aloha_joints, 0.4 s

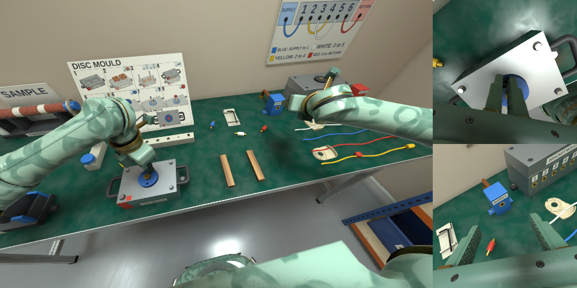R joints 77 75 -72 129 54 -93 -69, 553 -389 173, 76 -32 -56, -39 -92 -1, 77. L joints 74 36 -65 115 123 -134 -102, 452 148 85, 0 0 -100, -70 -72 0, 9. Torso joints 239. Base. Head -12 51. Camera 184 -16 487, 62 -13 -78, -21 -98 0
[1.292, 0.634, -1.127, 2.016, 2.138, -2.346, -1.788, 0.08, 1.351, 1.309, -1.260, 2.250, 0.939, -1.616, -1.201, 0.70, 0.239, 0.000, 0.000, 0.000, -0.208, 0.889]

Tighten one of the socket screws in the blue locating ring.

[1.354, 0.660, -1.198, 2.015, 2.115, -2.253, -1.377, 0.22, 1.352, 1.310, -1.259, 2.252, 0.941, -1.617, -1.201, 0.70, 0.239, 0.000, 0.000, 0.000, -0.207, 0.889]
